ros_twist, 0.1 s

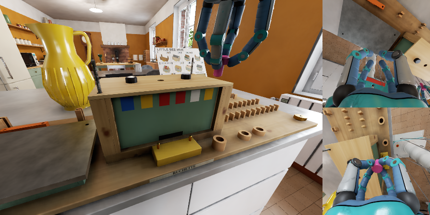R 341 -190 204, 18 -12 -98, -56 81 -20, 19, tips 0 -13 121, 16 0 122, 0 20 123, -16 0 122. L 408 166 260, 1 0 -100, 97 -22 1, 22, tips 0 18 123, 18 0 123, 0 -18 123, -18 0 123. Base. Head -17 24. Camera 164 -28 208, 87 -27 -41, -30 -96 0

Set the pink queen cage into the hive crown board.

right_twist: {linear: {x: 0.201, y: 0.148, z: 0.016}, angular: {x: 0.00, y: 0.00, z: 0.00}}
right_gripper: {position: 0.005}
right_thumb: {thumb_x: 0.000, thumb_y: 0.000, thumb_z: 0.000}
right_index: {index_x: 0.000, index_y: 0.010, index_z: 0.000}
right_middle: {middle_x: 0.000, middle_y: 0.000, middle_z: 0.000}
right_ring: {ring_x: 0.000, ring_y: 0.010, ring_z: 0.000}
left_twist: {linear: {x: 0.000, y: 0.000, z: 0.000}, angular: {x: 0.00, y: 0.00, z: 0.00}}
left_gripper: {position: 0.022}
left_thumb: {thumb_x: 0.000, thumb_y: 0.000, thumb_z: 0.000}
left_index: {index_x: 0.000, index_y: 0.000, index_z: 0.000}
left_middle: {middle_x: 0.000, middle_y: 0.000, middle_z: 0.000}
left_ring: {ring_x: 0.000, ring_y: 0.000, ring_z: 0.000}
cmd_vel: {linear: {x: 0.000, y: 0.000}, angular: {z: 0.00}}
head: {pan: 0.00, tilt: 0.00}
